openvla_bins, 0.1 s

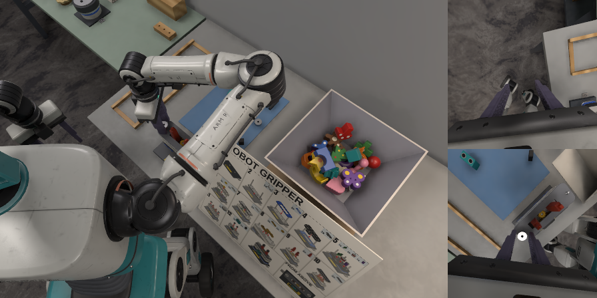R -186 -76 910, 7 42 90, -10 90 -42, 35. L -484 -8 903, 7 42 90, 73 -64 25, 70. Base. Camera 900, -7 -42 -90

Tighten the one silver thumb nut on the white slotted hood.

128 128 128 125 110 89 69 128 128 128 128 128 128 139 128 128 128
